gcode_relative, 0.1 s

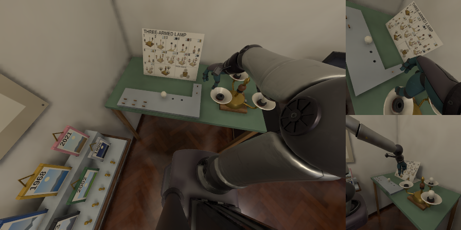R 483 35 982, 0 -1 -100, 82 58 0, 49, tips 15 15 124, 24 78 125, 6 78 125, -10 40 66, -22 39 59. Base. Camera 7 163 1427, 49 7 -87, 14 -99 0

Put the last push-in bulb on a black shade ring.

G91 G1 X1.4 Y24.1 Z-6.6 A0.0 B0.1 C2.5 S48.3
